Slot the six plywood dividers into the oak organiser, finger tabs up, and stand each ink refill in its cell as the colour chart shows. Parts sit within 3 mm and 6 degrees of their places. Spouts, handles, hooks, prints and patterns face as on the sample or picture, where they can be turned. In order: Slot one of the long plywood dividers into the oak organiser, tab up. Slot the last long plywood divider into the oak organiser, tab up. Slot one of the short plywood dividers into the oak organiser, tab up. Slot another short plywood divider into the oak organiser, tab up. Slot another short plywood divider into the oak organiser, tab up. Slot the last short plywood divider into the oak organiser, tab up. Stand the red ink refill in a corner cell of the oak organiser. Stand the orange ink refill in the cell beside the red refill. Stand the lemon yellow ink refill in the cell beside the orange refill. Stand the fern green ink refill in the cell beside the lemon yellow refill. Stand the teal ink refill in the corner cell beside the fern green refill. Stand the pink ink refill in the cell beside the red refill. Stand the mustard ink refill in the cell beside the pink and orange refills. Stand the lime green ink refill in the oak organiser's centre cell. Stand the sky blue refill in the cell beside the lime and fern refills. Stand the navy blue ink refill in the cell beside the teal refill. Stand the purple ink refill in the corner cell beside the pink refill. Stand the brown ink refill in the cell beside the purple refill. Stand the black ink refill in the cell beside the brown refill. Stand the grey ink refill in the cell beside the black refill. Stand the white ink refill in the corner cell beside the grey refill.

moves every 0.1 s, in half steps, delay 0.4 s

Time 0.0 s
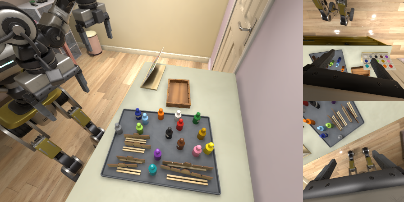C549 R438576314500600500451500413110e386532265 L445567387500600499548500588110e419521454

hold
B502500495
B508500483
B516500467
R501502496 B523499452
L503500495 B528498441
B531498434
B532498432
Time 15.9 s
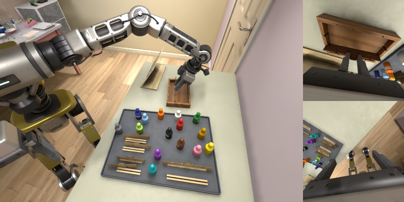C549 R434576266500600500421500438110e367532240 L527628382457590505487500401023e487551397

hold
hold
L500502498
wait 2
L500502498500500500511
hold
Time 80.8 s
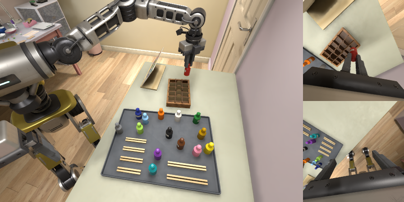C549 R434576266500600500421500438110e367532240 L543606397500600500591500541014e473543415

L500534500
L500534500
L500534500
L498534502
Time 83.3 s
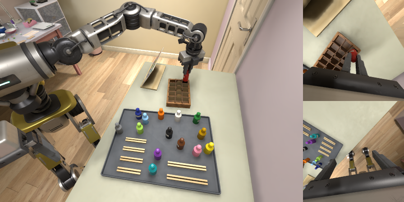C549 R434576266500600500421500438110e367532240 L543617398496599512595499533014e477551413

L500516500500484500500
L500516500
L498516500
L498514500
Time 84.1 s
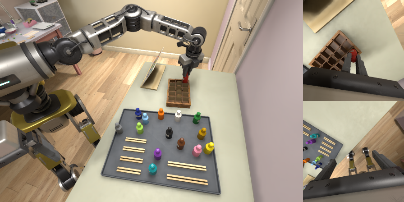C549 R434576266500600500421500438110e367532240 L542621398495599512591500542014e478553413

L500518500
L500522500
L500520500
L500512500
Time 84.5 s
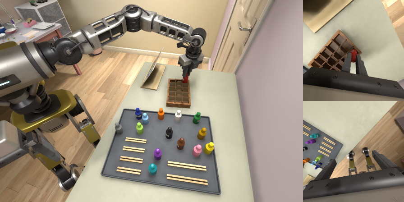C549 R434576266500600500421500438110e367532240 L542622398495599512591500542014e478553412

hold
hold
L500500500500500500511
hold
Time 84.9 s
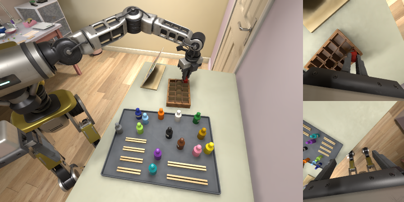C549 R434576266500600500421500438110e367532240 L542626398495599512591500542014e478555412

hold
hold
L500496500
L500476500
L496456496500506500500
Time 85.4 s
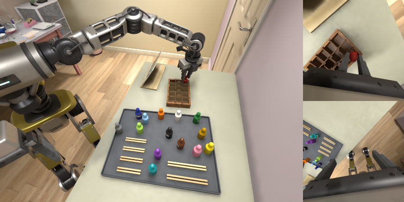C549 R434576266500600500421500438110e367532240 L542626398495599512591500542025e478555412

L484452474498528502500
L472462453493554505500
L462480438491572507500
L458496434491580507500
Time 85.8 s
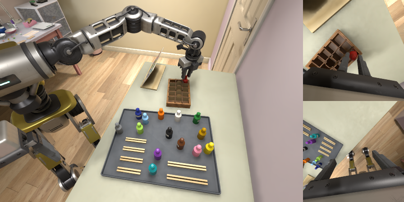C549 R434576266500600500421500438110e367532240 L543623398495599512591500541025e478554412

L456502431493584507500
L457504429493584505500
L455504429491582505500
L454502431491582505500
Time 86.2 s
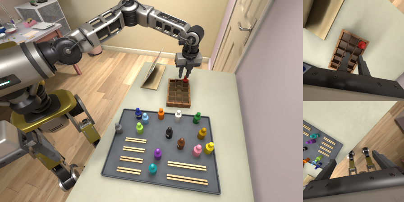C549 R434576266500600500421500438110e367532240 L536616388496599509600504499025e475547414

L456502431492584503500
L457504429494584503500
L457504429494584503500
L456504431494584501500
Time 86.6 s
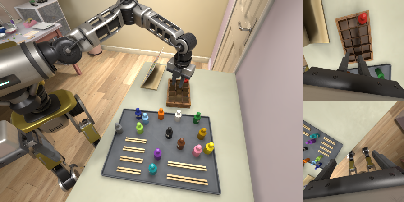C549 R434576266500600500421500438110e367532240 L526617372497600507580506440025e474546415

L456502431494582501500
L458502434496578500500
L469504447496562500500
L477502464496544500500
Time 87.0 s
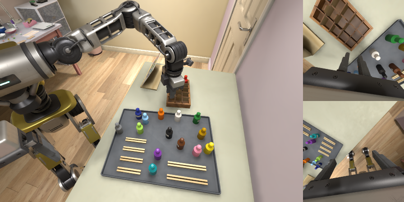C549 R434576266500600500421500438110e367532240 L516617357498600503528503404025e476550414

L488500481498522500500
hold
hold
hold
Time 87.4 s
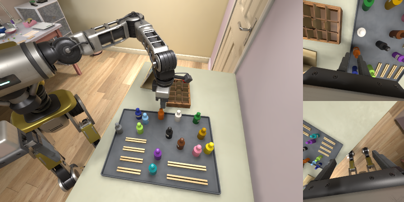C549 R434576266500600500421500438110e367532240 L508618344500600500476500403025e480559411

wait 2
L496512498
L490524495
L492530497
L496530500
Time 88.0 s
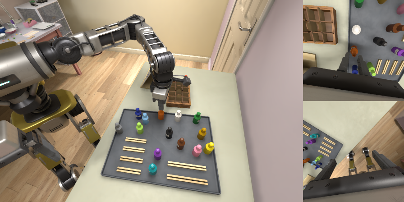C549 R434576266500600500421500438110e367532240 L507618343500600500470500405025e480562410

L500528500
L500524500
L500514500
hold
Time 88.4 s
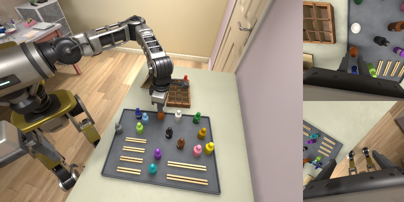C549 R434576266500600500421500438110e367532240 L506622342500600500470500405025e481562410

hold
L500500500500502500475
hold
hold
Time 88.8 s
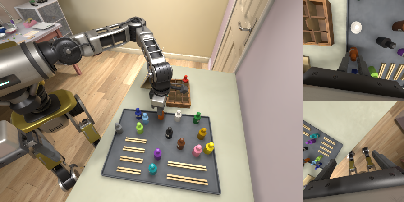C549 R434576266500600500421500438110e367532240 L506627342500600500470500405025e481563409

hold
L500496500
L500478500
L500456500
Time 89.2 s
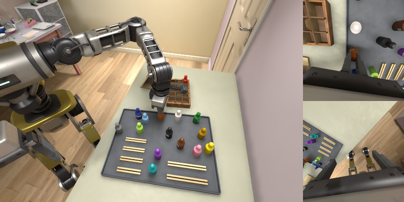C549 R434576266500600500421500438110e367532240 L506627342500600500469500405015e481563409

L500432500
L502416502500496500500
L509414511500482500500
L518424526500464502500
L532454543500440502500e484464519
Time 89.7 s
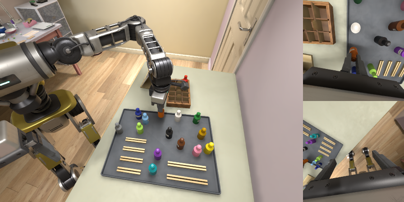C549 R434576266500600500421500438110e367532240 L506620342500600500469500405015e481562410

L543484556500420500500
L548498563500412498500
L548500563502410498500
L548500563502410500500
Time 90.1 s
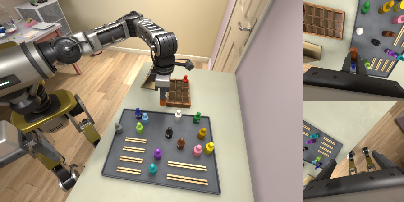C549 R434576266500600500421500438110e367532240 L508604345500600500483500401015e480559411

L550500563500410500500
L550500563500410498500
L548500563500410498500
L548500563502410500500
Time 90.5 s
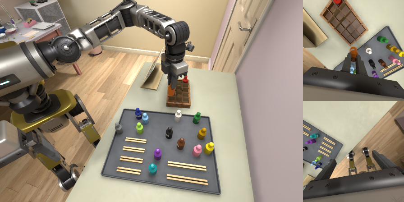C549 R434576266500600500421500438110e367532240 L519602360500600500553500415015e474549415

L548500563500410500500
L546500561500412498500e506508497
L545500559502418498500
L532512543502438500500
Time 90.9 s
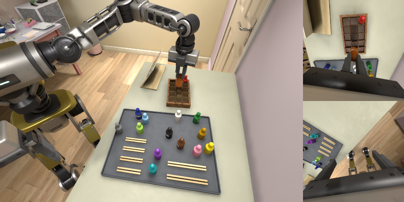C549 R434576266500600500421500438110e367532240 L530602374500600500595500468015e472545417

L520522526500462500500
L509516511500482498500
hold
hold
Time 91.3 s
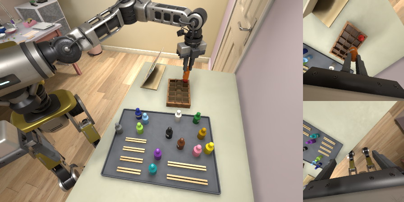C549 R434576266500600500421500438110e367532240 L540603387500600500595500530014e474546416

L500520502500500500500
L502542502
L502548500500498500500
L500544500
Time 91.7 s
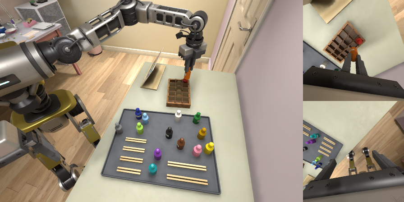C549 R434576266500600500421500438110e367532240 L542606389501600500591499542014e474547415

L500542500
L500540500
L500538500
L500534500
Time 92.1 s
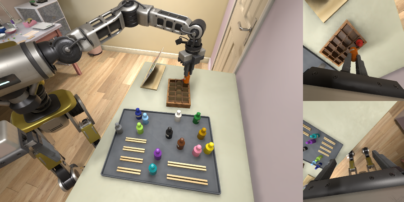C549 R434576266500600500421500438110e367532240 L542614389500600500590500543014e475549415

L500528502
L500520500
L500512500
hold
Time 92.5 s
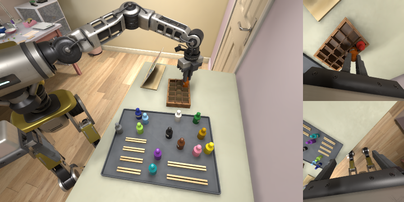C549 R434576266500600500421500438110e367532240 L542622389500600500590500543014e476551414

hold
hold
hold
L500500500500500502511
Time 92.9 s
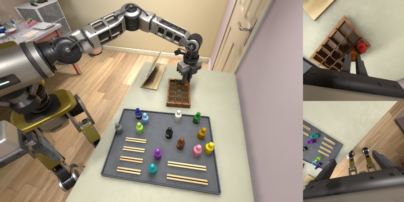C549 R434576266500600500421500438110e367532240 L542626389501600500590499543014e476552414

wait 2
L500500500
L500488500
L500468500
L502454484500512498500
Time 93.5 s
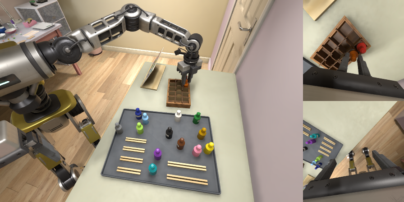C549 R434576266500600500421500438110e367532240 L542626389500600500590500543025e477553414

L504454458500532496500
L508468436499550494500
L510488421499562492500
L508500414501566492500
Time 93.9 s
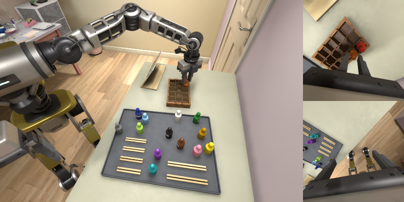C549 R434576266500600500421500438110e367532240 L542623389500600500590500543025e476552414

L509502412501568492500
L509502412501568490500
L511504413501568490500
L511504413503568490500e523554448
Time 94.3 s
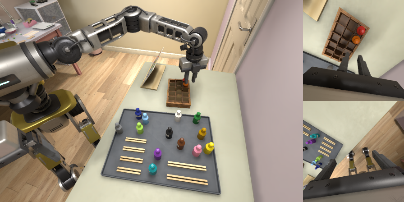C549 R434576266500600500421500438110e367532240 L543616376504600499599496510025e478555412

L509502412505568488500e522544444
L509502412507568489500e520536440
L509504412507566489500
L511502413507566489500
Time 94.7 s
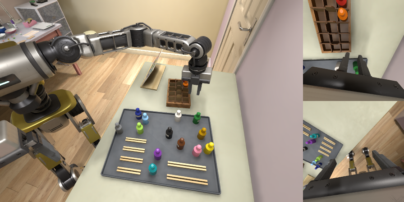C549 R434576266500600500421500438110e367532240 L545616357510599496591489459025e484571404

L509502412507568487500
L509502412509568487500
L508504414511566487500
L510502415511566487500
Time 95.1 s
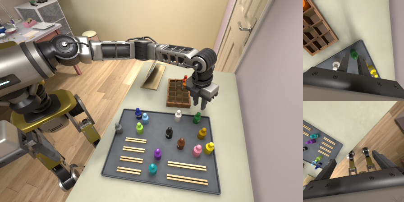C549 R434576266500600500421500438110e367532240 L547617338516599494558486420025e488579391

L510502415512564485500
L507502426511556487500
L505502446509542491500
L503500468505524494500
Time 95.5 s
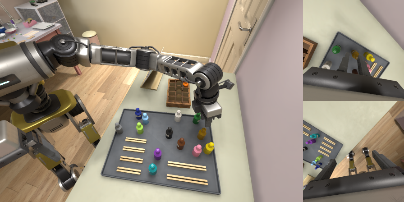C549 R434576266500600500421500438110e367532240 L549617319522597492510490401025e491582376

hold
L500500498500502498500
hold
hold
